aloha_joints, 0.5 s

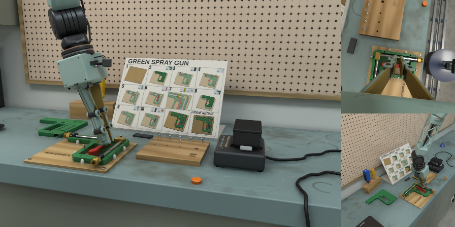R joints -9 45 114 -37 29 -47, 725 15 64, 0 -29 -96, -100 0 0, 10. Torso joints 164. Camera -65 -394 349, 94 25 -24, 26 -97 1
[-0.162, 0.792, 1.984, -0.640, 0.503, -0.828, 0.05, 0.164]

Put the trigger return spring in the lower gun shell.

[-0.161, 0.803, 1.982, -0.651, 0.496, -0.815, 0.00, 0.164]
